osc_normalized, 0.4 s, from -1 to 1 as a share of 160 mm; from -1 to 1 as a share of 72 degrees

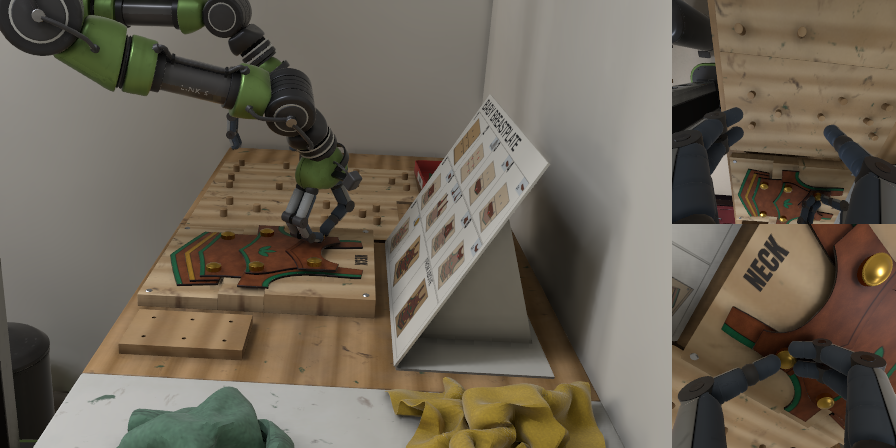R 515 -90 12, 0 0 -100, -75 -66 0, 9, tips 0 -12 127, 12 13 131, -12 16 131. L 419 165 104, -1 -1 -100, 100 -8 -1, 89, tips 0 53 145, 12 -52 147, -12 -53 146. Base. Camera 465 -1261 453, 6 94 -33, 100 -5 4

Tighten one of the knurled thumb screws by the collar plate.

[0.011, -0.015, 0.006, 0.001, -0.002, 0.002, 1.00, 0.000, 0.000, 0.000, 0.000, 0.000, 0.000, 0.000, 0.000, 0.000, 0.000, 0.000, 0.000, 0.000, 0.000, 0.000, -0.41, 0.000, 0.000, 0.000, 0.000, 0.000, 0.000, 0.000, 0.000, 0.000, 0.000, 0.000, 0.000]
